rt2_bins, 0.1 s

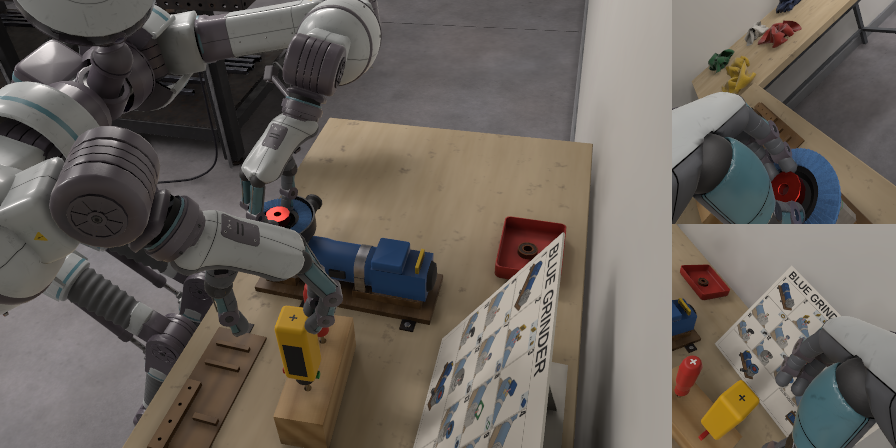R 675 -523 278, 0 0 -100, 94 34 0, 63, tips 21 16 153, 34 99 155, 10 100 155. L 546 -198 152, -1 -2 -100, 38 93 -2, 31, tips 23 -32 153, 34 -82 154, 9 -84 154. Base. Camera 908 -953 817, -25 72 -65, 96 25 -9

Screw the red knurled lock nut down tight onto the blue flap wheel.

0 128 128 128 128 128 128 120 128 128 128 128 128 128 128 128 128 128 128 128 128 127 116 221 128 128 128 128 128 128 128 128 128 128 128 128
